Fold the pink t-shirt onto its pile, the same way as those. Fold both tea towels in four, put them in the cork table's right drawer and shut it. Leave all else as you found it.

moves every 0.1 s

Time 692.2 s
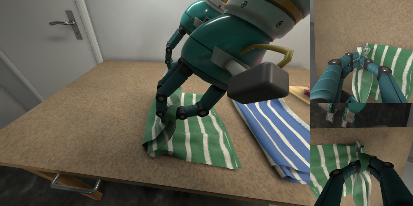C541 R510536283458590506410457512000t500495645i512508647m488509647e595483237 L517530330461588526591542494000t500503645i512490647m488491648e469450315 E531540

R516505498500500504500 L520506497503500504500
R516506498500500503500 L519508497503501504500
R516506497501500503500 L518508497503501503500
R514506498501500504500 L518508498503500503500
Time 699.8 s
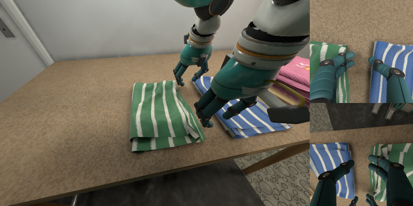C543 R539548288510599514402512485032t500475645i512524646m488524646e602475257 L533553338507595532598488514032t500525645i512476647m488476647e463468300 E514543

R488494492510499502500e500498501
R486499492509500502500
R482500492509500501500
R480500491509499501500
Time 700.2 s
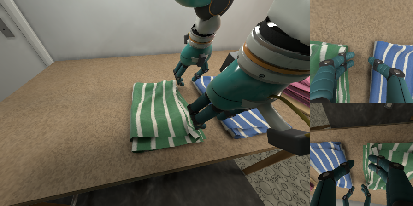C543 R532546285508596529402512486032t500475645i512524646m488524646e600476258 L533553337507595531598488514032t500525645i512476647m488476647e463468300 E514543

R482500493509499502500
R486501494508500502500
R491505496505500501500
R495509497
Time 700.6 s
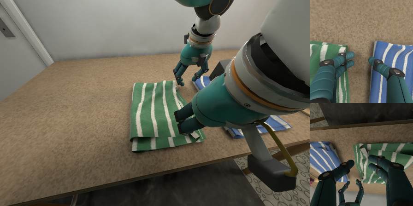C543 R526547282505592539402512486032t500475645i512524646m488524646e596480260 L533553338507595532598488514032t500525645i512476647m488476647e463468300 E514543

R497516498
R499519499
R500513500
R500504500501499500500
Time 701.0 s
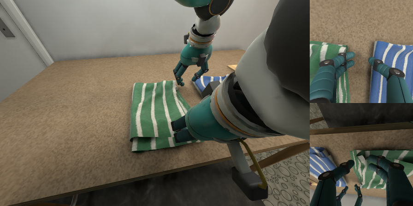C543 R525553282506592539402512486032t500475645i512524646m488524646e595485260 L533553337507595531598488514032t500525645i512476647m488476647e463468300 E514543

hold
R500500500500500500500
hold
R503502501
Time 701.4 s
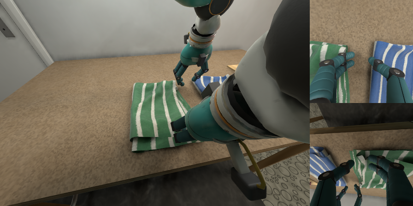C543 R525553282505591540402512486032t500475645i512524646m488524646e595485260 L533553338507595532598488514032t500525645i512476647m488476647e463468300 E514543

R506503501
R507502501
R507502501
R507501501
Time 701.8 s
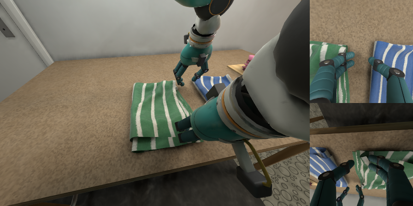C543 R528554282505591540402512486032t500475645i512524646m488524646e598485258 L533553338507595531598488514032t500525645i512476647m488476647e463468300 E514543

R507501501
R507500501
R508500501
R507500501
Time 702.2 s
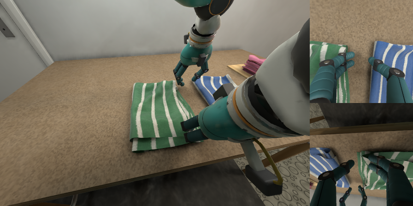C543 R531555283505592540402512486032t500475645i512524646m488524646e600484256 L533553338507595531598488514032t500525645i512476647m488476647e463468300 E514543

R507501502
R507501502
R507500502
R507500501
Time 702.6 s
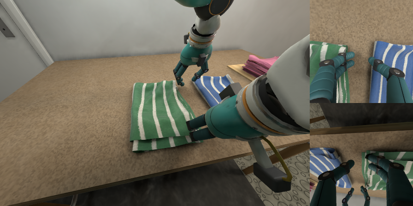C543 R534555284505592540402512486033t500475645i512524646m488524646e603483255 L533553338507595531598488514032t500525645i512476647m488476647e463468300 E514543

R507501501
R504501501
hold
hold
hold
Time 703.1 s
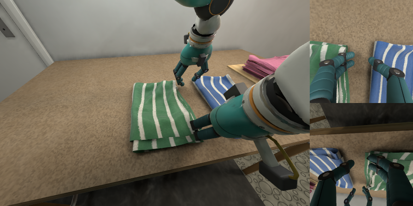C543 R536555284505592540402512486033t500475645i512524646m488524646e605482254 L533553338507595531598488514032t500525645i512476647m488476647e463468300 E514543

R501501501
R502502502
R502502502
R501502502
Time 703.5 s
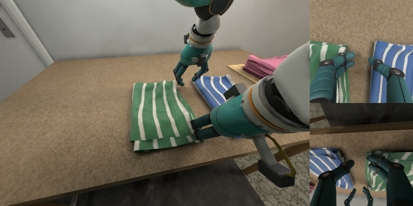C543 R536556285505592540402512486033t500475645i512525646m488524646e605482253 L533553338507595531598488514032t500525645i512476647m488476647e463468300 E514543

R501502502
Ri500499500
hold
R500501500
hold
Ri500500501
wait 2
R501501499
R503501498
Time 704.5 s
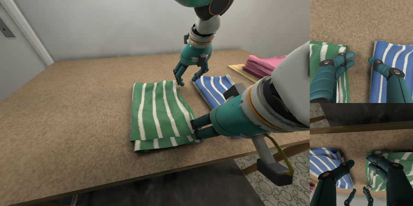C543 R537556285505592540402511486032t500475645i512524647m488524646e605482253 L533553338507595531598488514032t500525645i512476647m488476647e463468300 E514543

R504501496
R503502495
R503502495
R504502496
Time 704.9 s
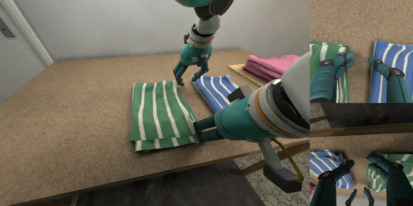C543 R538556283505591540402511486032t500475645i512524647m488524646e606482252 L533553337507595531598488514032t500525645i512476647m488476647e463468300 E514543

R504502496
R504501495
hold
hold
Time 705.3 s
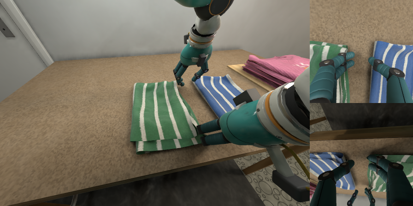C543 R539556282505591540402511486032t500475645i512524647m488524646e608482251 L533553337507595531598488514032t500525645i512476647m488476647e463468300 E514543

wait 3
Ri500500499
hold
R501498499
R503492500i500499500
R503489501498500499500
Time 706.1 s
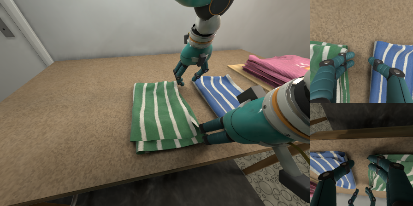C543 R540554282505592540402512486032t500475645i512524646m488524646e608481251 L533553338507595532598488514032t500525645i512476647m488476647e463468300 E514543

R501490501495500499500
R500492502491500499500
R500494502487501498500
R499495501485501498500i500501500
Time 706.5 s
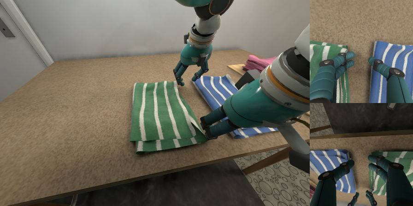C543 R540551282508597525402512485032t500475645i512523646m488524646e607476253 L533553338507595532598488514032t500525645i512476647m488476647e463468300 E514543

R499496501484501498500
R498497501485501498500
R498497500485501498500
R497498500485501498500
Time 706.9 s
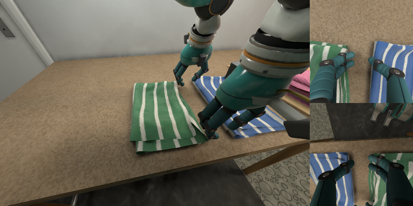C543 R540549281511599502402511484032t500475645i512524646m488524646e602473257 L533553338507595532598488514032t500525645i512476647m488476647e463468300 E514543

R496498500485501498500
R496499500484500498500
R495500500484500498500
R496500499489501498500
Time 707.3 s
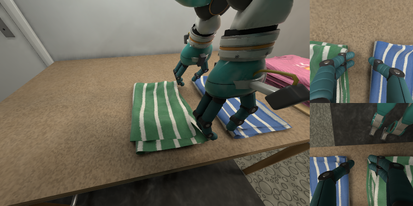C543 R538549281514597479402510482032t500475645i512524646m488524646e596474262 L533553338507595531598488514032t500525645i512476647m488476647e463468300 E514543

hold
hold
R500500500500500500500
hold
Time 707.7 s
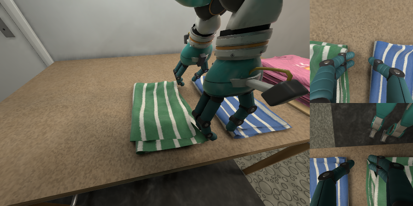C543 R537549281514596477402510482032t500475645i512524646m488524646e594475263 L533553338507595532598488514032t500525645i512476647m488476647e463468300 E514543

R501498500501499500500t500496500i500504500m500504500 L500498500t500505500i500495500m500495500
R506487500504494501500 L500490500t500509500i500491500m500491500
R510477500508489501500 L500483500
R514475499509487501500 L500480500
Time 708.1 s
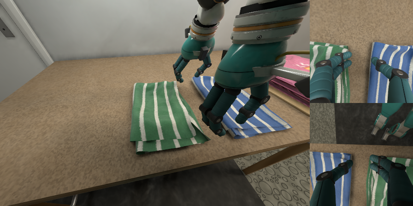C543 R540542281515598487405511472040t500471646i512528646m488528646e598470261 L533548338507595532598488514047t500533645i512469647m488468647e462465300 E514543

R516478499508486501500e520478487 L500483499
R519483499508486501500 L500485500
R521489499508487500500 L499488501
R523495499507487498500 L498493500498500500500
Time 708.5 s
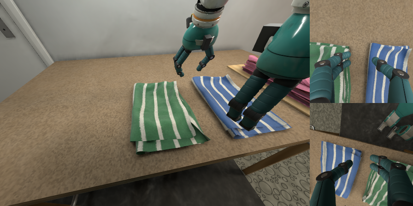C543 R549536281516599502412515454040t500471646i512528646m488528646e607463254 L532542338507595531598488514050t500534645i512467647m488467647e461461301 E514543

R526498499506487495500 L497494499497500500500
R531500499506487493500 L494494500497500501500
R535501498506487493500 L491495499496500501500
R538501497505487493500 L488496499496500500500
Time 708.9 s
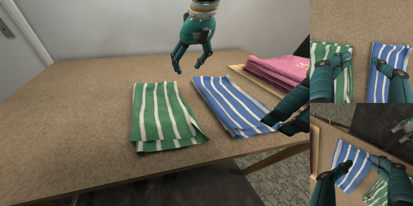C543 R563536280523596515425527440040t500471646i512528646m488528646e615460246 L529539337506596526598489515050t500534645i512467647m488467647e458460301 E514543

R541501497505487493500 L486497499497500500500
R543501497506486492500 L484497499497500501500
R544501496506486492500 L484497498496500501500
R544502495505487493500 L483497498496500500500
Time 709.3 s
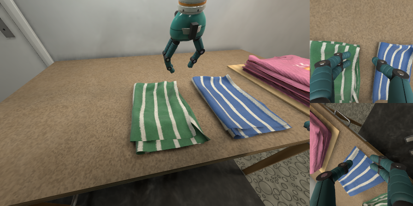C543 R583536279529591529443541429040t500471646i512528646m488528646e625457231 L522538336506598521598491516050t500534645i512467647m488467647e452458302 E514543

R544502495505487493500 L482498498497500500500
R543502495506487493500 L482498498497500501500
R541502494506487493500 L482498498496500501500
R539504493507488495500 L482498498496500500500
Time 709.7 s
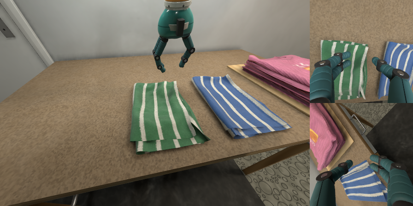C543 R599537278531586541460551424040t500471646i512528646m488528646e632453211 L515537335505598517598492516050t500534645i512467647m488467647e445457303 E514543

R539508492508490497500 L482499498497500500500
R540514490509491498500 L482498498497500501500
R540520487509491499500 L480498497497500501500e484494500
R540525486509491499500 L479499497497500500500e482494500
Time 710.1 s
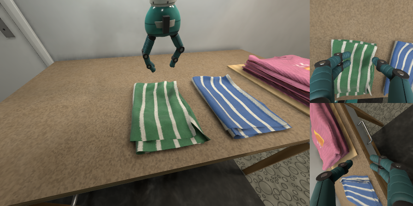C543 R619544273525578558474563427040t500471646i512528646m488528646e634451192 L506536334505599512598493516050t500534645i512467647m488467647e437456303 E514543

R538528486509491499500 L479499497497500500500
R533529487509491499500 L481498497497500501500
R529529489509492499500 L482499497497500501500
R525528491508492500500 L484500498497500500500
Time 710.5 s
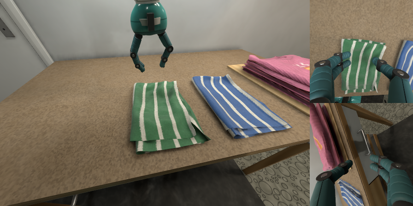C543 R633557268518569570484572433040t500471646i512528646m488528646e634454186 L497536332504600507598494516050t500534645i512467647m488467647e429454303 E514543

R520526493508491500500e502524492 L485500498497500500500
R517523494511492499500e501531488 L486500498
R515523494513494498500e500534489 L487500498499500500500
R512523495514494498500e499537494 L488500498499500500500
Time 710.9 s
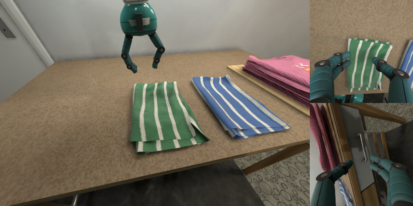C543 R641568266512556582492583445040t500471646i512528646m488528646e635467182 L491536331505600505598495517050t500534645i512467647m488467647e424454301 E514543

R509523496514493499500e498538499 L489501499498500500500
R507522497515493499500e496539502 L490500499
R505521498515494499500 L491499499499500500500
R502516498511495499500 L494499499
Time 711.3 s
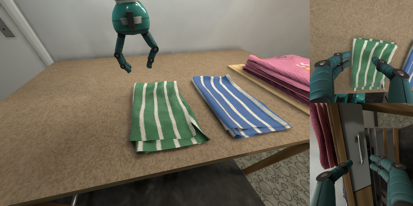C543 R644576265504537593498593463040t500471646i512528646m488528646e633484182 L487536331505600503598495517050t500534645i512467647m488467647e420454301 E514543

R500507499 L497500499
hold
hold
hold
E491498
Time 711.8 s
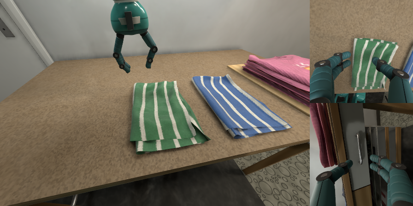C543 R644577265503535594499594465040t500471646i512528646m488528646e632488183 L487536331505600503598495517050t500534645i512467647m488467647e419454301 E514543

E468494
E436488
E404481
E378476
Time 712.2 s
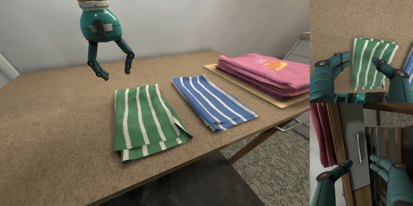C541 R632578295482535592507594466040t500471646i512528646m488528646e639489213 L464537324504600504592495538050t500534645i512467647m488467647e405454280 E501541

E363474
E362474
E374476
E398480
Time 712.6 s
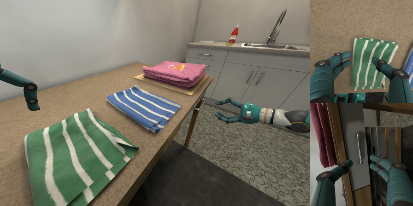C535 R573580355434535566524594475040t500471646i512528646m488528646e624491291 L417539287501600505555495583050t500534645i512467647m488467647e392457217 E468534

E433487
hold
hold
hold
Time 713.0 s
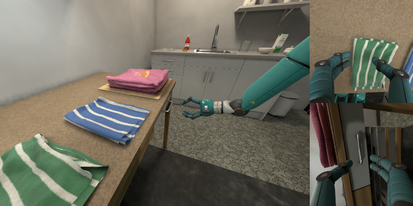C532 R542581368421535550529594481040t500471646i512528646m488528646e607492317 L406540266500600505535495594050t500534645i512467647m488467647e398458192 E455532

hold
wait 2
R499501500t500501500
R496503503501499502500t500505500i500495500m500496500
R492504507502499503500
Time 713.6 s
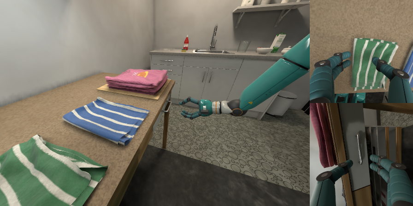C532 R540582369420534549529594482039t500472646i512528646m488528646e605493317 L406540265500600506535495594050t500534645i512467647m488467647e398458192 E454532

R490505508502499503500t500505500m500496500
R489505508502498503500t500503500i500496500m500496500
R490505508502498503500t500504499
R490505508501499503500t500501500
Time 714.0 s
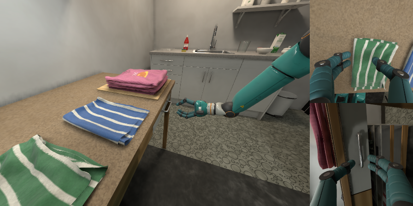C532 R536584372417528548524596486028t500477645i512522646m488523646e601500318 L406540265500600505535495594050t500534645i512467647m488467647e398458192 E454532

R490505508501499502500t500505499i500497500m500497500
R491505508502498502500t500499500i500500501m500499500
R494503504
Ri500501500
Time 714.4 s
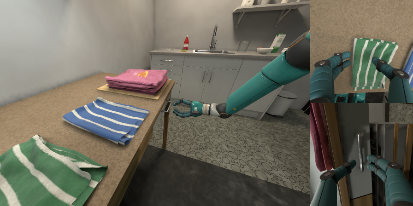C532 R532586375415524546522597488026t500478645i512521647m488521646e597505318 L406540265500600505535495594050t500534645i512467647m488467647e398458192 E454532

R500500500
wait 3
R499500501
R497501502
R496502502
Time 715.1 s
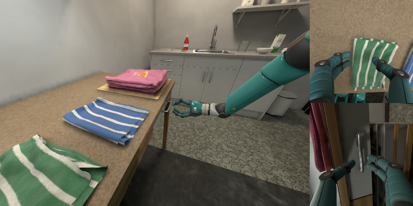C532 R531586376415525547522597488027t500477645i512521647m488521646e596505318 L406540265500600505535495594050t500534645i512467647m488467647e398458192 E454532

R495502502
R495501503
R495501503
R495501503
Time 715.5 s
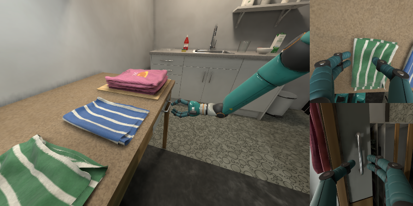C532 R529586377415525547522597488027t500477645i512521647m488521646e595506318 L406540265500600505535495594050t500534645i512467647m488467647e398458192 E454532

R495501503
R496501503
R496502502
R495502502
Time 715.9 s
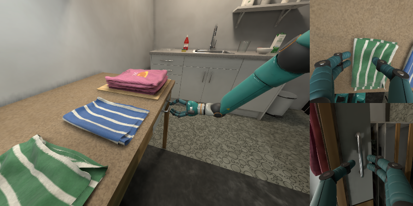C532 R527587378415525547522597488027t500477645i512521647m488521646e593507318 L406540265500600505535495594050t500534645i512467647m488467647e398458192 E454532

R495501503
R495501503
R495502503
R496502503
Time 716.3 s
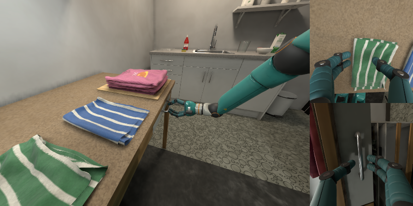C532 R525588379415525547522597488027t500477645i512521647m488521646e591509319 L406540265500600505535495594050t500534645i512467647m488467647e398458192 E454532

R496501502
R495501502
R495501503
R496501502
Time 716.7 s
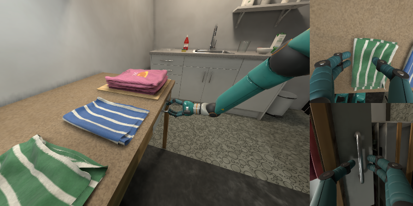C532 R523588380415525547522597488027t500477645i512521647m488521646e589510319 L406540265500600505535495594050t500534645i512467647m488467647e398458192 E454532

hold
hold
hold
R499500501t500504500i500495500m500496500
R498500501
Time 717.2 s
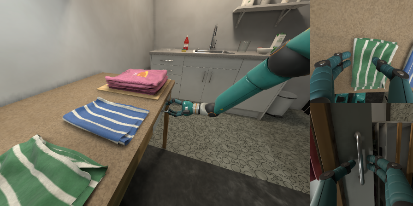C532 R522588381415525547522597488024t500479645i512520647m488520646e589510319 L406540265500600505535495594050t500534645i512467647m488467647e398458192 E454532

R498500501i500495500
Rt500504500i500495500m500496500
Rt500504500i500495500m500496500
Rt500504500i500495500m500496500
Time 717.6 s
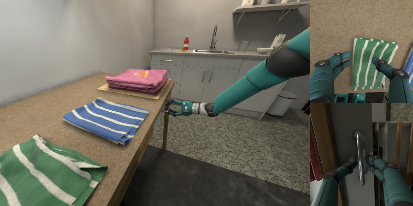C532 R522588381415525547522597488014t500484645i512514647m488515646e588510319 L406540265500600505535495594050t500534645i512467647m488467647e398458192 E454532

Rt500504500i500495500m500496500
Rt500504500i500495500m500496500
Rt500504500i500495500m500496500
Rt500504500i500495500m500496500
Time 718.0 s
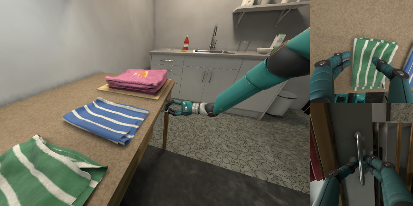C532 R522588381415525547522597488004t500488645i512508647m488511646e588510319 L406540265500600505535495594050t500534645i512467647m488467647e398458192 E454532

Rt500504501i500495500m500496501
Rt500504501m500496501
Rt500504500m500495500
Rt500506498i500494498m500495498
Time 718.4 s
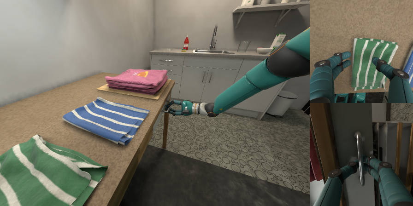C532 R522588381415525547522597488000t500492646i512505647m488506647e588510319 L406540265500600505535495594050t500534645i512467647m488467647e398458192 E454532

Rt500517491i500486493m500487493
Rt500526483i500478487m500481488
Rt500527481i500477486m500481488
R503501499i500477487m500482490
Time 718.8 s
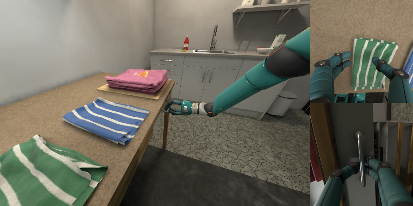C532 R521588381415524547521597488000t500497643i512502645m488501643e588510319 L406540265500600505535495594050t500534645i512467647m488467647e398458191 E454532

R505502498t500524484
R507502497
R508501497
R510501496
R512502495
R515502495
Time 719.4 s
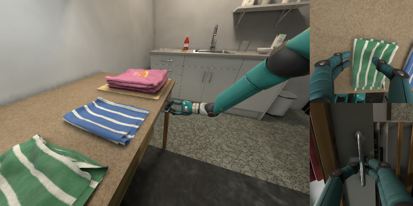C532 R522588381415524546521597488000t500497643i512502646m488500644e589510319 L406540265500600505535495594050t500534645i512467647m488467647e398458191 E454532

R516501494
R517501493
R518502493
R520502492
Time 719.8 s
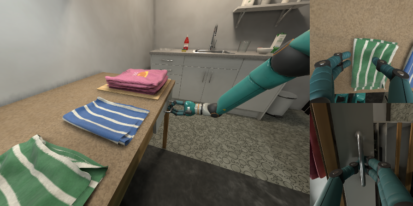C532 R525588379415524546521597488000t500497643i512502646m488500644e591509318 L406540265500600505535495594050t500534645i512467647m488467647e398458191 E454532

R521501492
R522502491
R523502491
R524502490
